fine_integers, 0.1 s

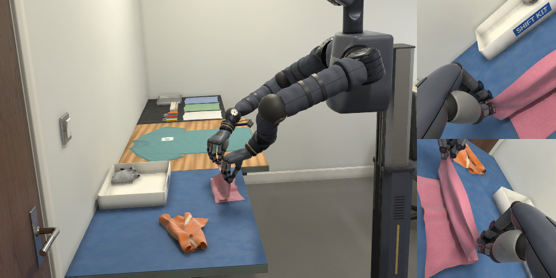R 550 -210 93, 14 19 -97, 54 81 23, 0, tips 13 40 125, 20 50 125, 4 48 126, -13 47 122, -28 48 109. L 517 17 93, 24 1 -97, -97 -4 -24, 0, tips 15 -40 125, 20 -51 126, 4 -48 126, -13 -47 122, -28 -49 110. Base. Camera 556 1844 748, 2 -97 -26, -100 0 -6
55006,-21050,9255,8888,29131,3357,0,1291,4015,12522,2042,4973,12540,413,4845,12563,-1258,4676,12206,-2790,4846,10941,51653,1677,9282,-21337,20507,-2466,0,1462,-3979,12526,2047,-5135,12592,410,-4770,12608,-1284,-4717,12175,-2780,-4922,10950,0,0,0

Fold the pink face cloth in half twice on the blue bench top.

57051,-20745,10150,9113,29404,2513,0,1681,6151,11707,1955,3785,12081,475,4297,12276,-1258,4671,12207,-2782,4921,10940,53634,1896,10167,-21658,20821,-1833,0,1664,-6092,11709,1954,-3879,12110,454,-4123,12275,-1282,-4764,12171,-2762,-4990,10945,2,0,0
